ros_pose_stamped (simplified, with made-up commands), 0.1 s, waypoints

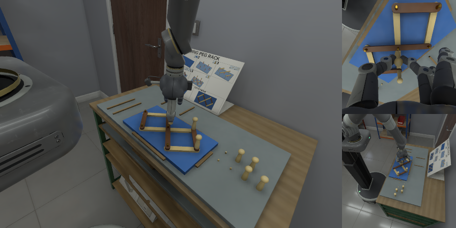R 524 -1 121, 5 4 -100, 85 52 6, 7, tips 0 -18 175, 30 108 170, 0 12 177, -30 102 174. Base. Camera 67 -306 493, 69 46 -56, 59 -80 6
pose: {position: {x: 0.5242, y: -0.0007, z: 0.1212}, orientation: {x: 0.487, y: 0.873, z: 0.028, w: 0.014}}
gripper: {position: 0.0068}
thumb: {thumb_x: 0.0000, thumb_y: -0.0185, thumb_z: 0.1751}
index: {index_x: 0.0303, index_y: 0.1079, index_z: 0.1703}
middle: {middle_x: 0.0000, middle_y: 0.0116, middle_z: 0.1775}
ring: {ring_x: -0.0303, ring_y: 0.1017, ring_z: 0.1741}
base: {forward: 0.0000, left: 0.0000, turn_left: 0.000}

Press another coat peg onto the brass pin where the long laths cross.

pose: {position: {x: 0.5243, y: -0.0002, z: 0.1200}, orientation: {x: 0.486, y: 0.873, z: 0.031, w: 0.018}}
gripper: {position: 0.0000}
thumb: {thumb_x: 0.0000, thumb_y: 0.0000, thumb_z: 0.1661}
index: {index_x: 0.0303, index_y: 0.1088, index_z: 0.1701}
middle: {middle_x: 0.0000, middle_y: -0.0181, middle_z: 0.1622}
ring: {ring_x: -0.0303, ring_y: 0.1084, ring_z: 0.1694}
